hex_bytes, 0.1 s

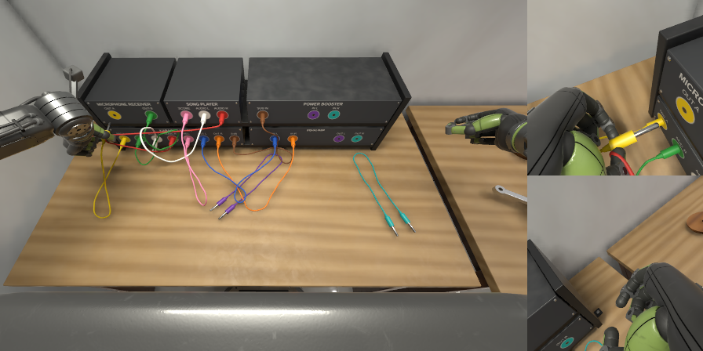R 428 378 371, -52 66 54, 81 18 55, 14, tips 17 26 106, 17 67 108, 6 43 74, -10 40 66, -22 39 59. L -439 479 409, 17 90 41, 98 -18 -2, 2, tips 17 -32 109, 19 -53 108, 7 -45 63, -10 -44 55, -22 -42 50. Base. Head 0 58. Camera 640, 0 85 52, 100 0 0

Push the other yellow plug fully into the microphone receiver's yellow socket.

800800800800800800D9F8008008008008008008008008008008008008008008008608088247E877B817FFF800800800800800800800800800800800800800800800800800800800800
